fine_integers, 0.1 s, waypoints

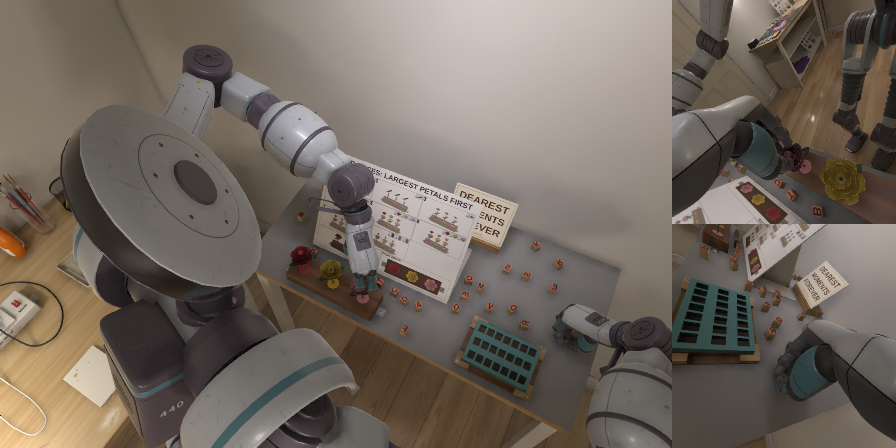R 700 -371 26, 0 0 -100, 22 98 0, 3, tips 22 45 153, 33 68 154, 9 70 155. L 396 47 146, 0 0 -100, 39 92 0, 15, tips 21 -40 153, 33 -76 155, 9 -75 155. Base. Camera 53 -397 1200, 31 48 -82, 77 -63 -8
70022,-37105,2562,3492,31217,0,288,2180,4540,15299,3340,6760,15413,886,6977,15468,39621,4739,14634,6307,30743,37,1464,2081,-4029,15342,3337,-7557,15502,920,-7509,15496,0,0,0

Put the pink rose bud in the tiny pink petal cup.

70075,-37149,2652,3485,31172,-94,0,2229,5079,15174,3284,6492,15328,868,6609,15299,39536,4339,15401,6317,30740,41,1440,2088,-3954,15347,3433,-7579,15505,921,-7567,15508,-5,-13,4
